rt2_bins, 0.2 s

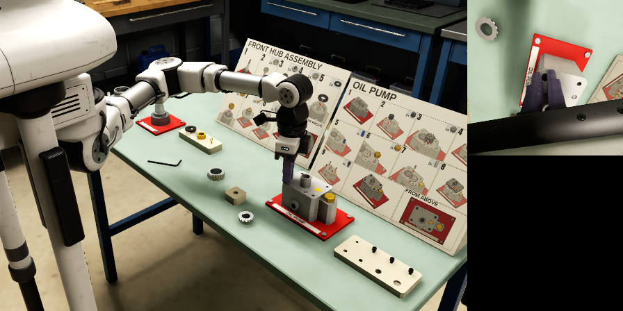R 651 -227 96, 0 -1 -100, 91 41 -1, 9. Base. Camera -131 -783 717, 62 59 -51, 69 -72 1

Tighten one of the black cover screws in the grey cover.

0 128 128 128 128 129 127 212 128 128 128
